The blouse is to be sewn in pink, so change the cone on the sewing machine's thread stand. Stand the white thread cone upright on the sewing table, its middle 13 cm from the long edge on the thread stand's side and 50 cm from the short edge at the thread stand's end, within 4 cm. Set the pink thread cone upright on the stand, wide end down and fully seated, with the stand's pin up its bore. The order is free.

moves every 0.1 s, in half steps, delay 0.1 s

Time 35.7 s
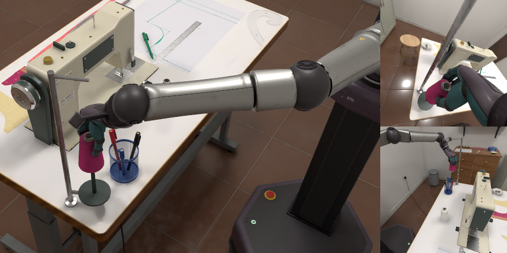C547 R463723437485598490446500584041t515518624i521575625m504573625r488567622l472570609e576665434

R503498502
R503500502t500513498i500491499
R503512502
R504528501
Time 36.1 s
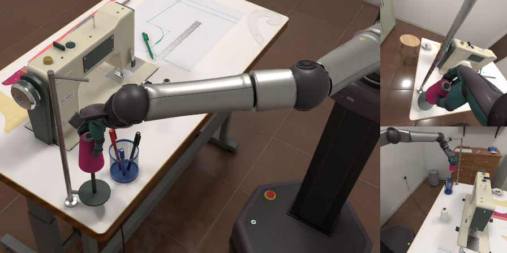C547 R463723438486598491446500584041t514518624i521575626m504573625r488567622l472570609e576665434

R504550501
R504566501
R503578502
R503584502
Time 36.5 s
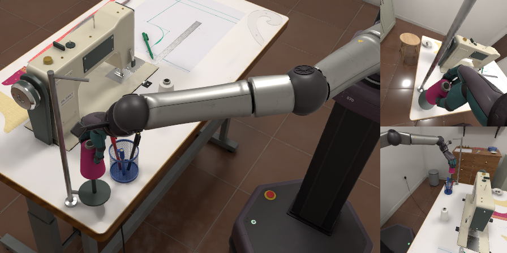C547 R464731437486599491446500584041t514518624i521574626m504573626r488567622l472570609e576668434

R503586502e491560509
R502580501
R502564501
R502546501
